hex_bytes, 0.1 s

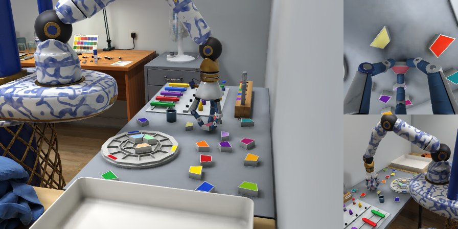R 120 440 1101, 0 100 0, 99 0 10, 30, tips 0 -23 146, 19 11 146, -21 12 147. Base. Camera 1253, 0 35 94, 100 1 0

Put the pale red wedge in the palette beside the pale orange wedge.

7D37A67717FB7FF771E46800800800800800800800800800800800800
